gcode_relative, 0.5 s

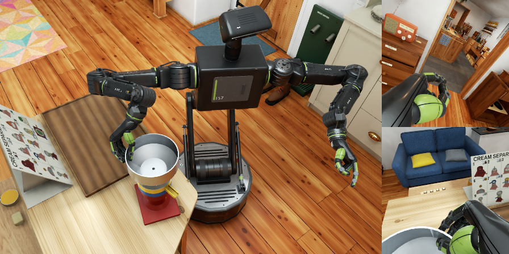R 414 -427 1059, 57 16 -81, 1 -98 -19, 6, tips 16 36 124, 22 57 125, 1 57 125, -13 55 121, -28 56 109. L 518 297 1020, 64 -63 -43, -70 -71 0, 0, tips 32 -78 94, 29 -110 121, 6 -40 64, -10 -37 59, -22 -38 54. Base. Camera 1053 -302 1965, -64 9 -76, 10 99 3

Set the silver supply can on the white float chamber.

T1 G91 G1 X0.0 Y0.0 Z0.0 A0.0 B0.0 C0.0 S28.2
T1 M100 (thumb) -1.1 -4.2 -0.2
T1 M100 (index) -1.8 2.7 -1.0
T1 M100 (middle) 1.9 6.5 -0.3
T1 M100 (ring) 0.2 7.4 -0.2
T1 M100 (little) -0.2 5.7 0.2
